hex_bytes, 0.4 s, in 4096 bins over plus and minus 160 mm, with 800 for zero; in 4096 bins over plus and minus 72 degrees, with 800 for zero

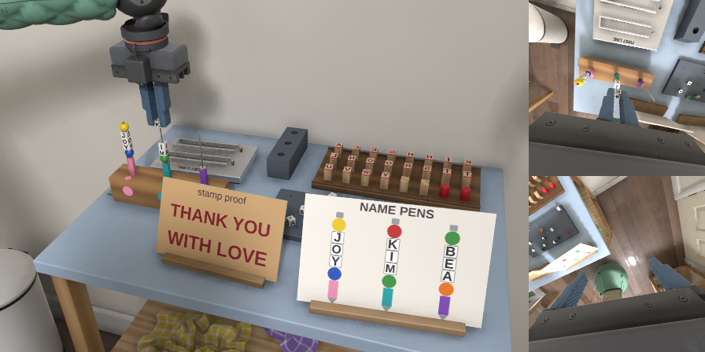R 356 225 444, 0 100 0, 85 0 -52, 110. L -185 383 786, 0 100 0, 94 0 -33, 11. Camera 553, -2 54 84, 100 3 0

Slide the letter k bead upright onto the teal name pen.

8007FF800800800800000803807932800800800FFC
